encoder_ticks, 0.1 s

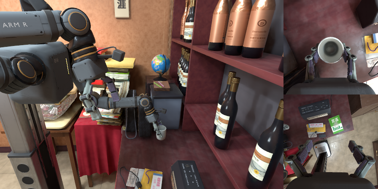R joints 24 113 134 105 -83 -122, 391 -333 549, 32 -12 -94, -31 -95 1, 106. L joints 18 -7 76 4 -66 -22, 623 123 140, 46 -19 -87, -38 -93 0, 60. Torso joints 854. Camera 470 -743 764, 3 92 -39, 100 -3 0
2319,3332,3570,3244,1109,661,106,2257,1969,2908,2099,1299,1793,60,854

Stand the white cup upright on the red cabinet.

2318,3332,3569,3243,1109,661,106,2182,1968,2914,2118,1360,1751,50,854
